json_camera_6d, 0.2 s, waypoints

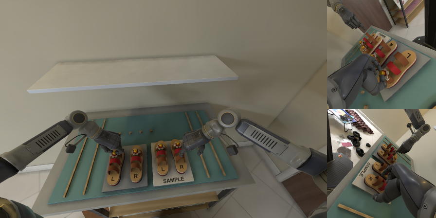R 119 200 565, 0 73 68, -99 8 -8, 43, tips 15 7 125, 15 87 125, 7 43 74, -10 40 66, -22 39 59. L -237 215 624, -1 73 68, -99 -8 8, 3, tips 18 -34 106, 18 -60 108, 7 -43 67, -9 -40 59, -21 -40 53. Base. Camera 670, 0 -73 -68
{"right": {"position": [0.119, 0.200, 0.565], "rotation": [0.116, 0.677, -0.727, -0.993, 0.081, -0.083], "gripper": 0.043, "thumb": [0.015, 0.007, 0.125], "index": [0.015, 0.087, 0.125], "middle": [0.007, 0.043, 0.074], "ring": [-0.010, 0.040, 0.066], "little": [-0.022, 0.039, 0.059]}, "left": {"position": [-0.237, 0.215, 0.624], "rotation": [-0.113, 0.675, -0.729, -0.994, -0.081, 0.079], "gripper": 0.003, "thumb": [0.018, -0.034, 0.106], "index": [0.018, -0.060, 0.108], "middle": [0.007, -0.043, 0.067], "ring": [-0.009, -0.040, 0.059], "little": [-0.021, -0.040, 0.053]}, "base": [0.000, 0.000, 0.000]}

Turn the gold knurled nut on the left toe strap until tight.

{"right": {"position": [0.120, 0.200, 0.565], "rotation": [0.116, 0.677, -0.727, -0.993, 0.081, -0.083], "gripper": 0.043, "thumb": [0.015, 0.007, 0.125], "index": [0.015, 0.086, 0.125], "middle": [0.007, 0.043, 0.074], "ring": [-0.010, 0.040, 0.066], "little": [-0.021, 0.039, 0.059]}, "left": {"position": [-0.235, 0.216, 0.623], "rotation": [-0.556, 0.564, -0.610, -0.831, -0.381, 0.405], "gripper": 0.000, "thumb": [0.018, -0.038, 0.103], "index": [0.019, -0.054, 0.105], "middle": [0.007, -0.043, 0.065], "ring": [-0.009, -0.041, 0.057], "little": [-0.021, -0.041, 0.052]}, "base": [0.000, 0.000, 0.000]}
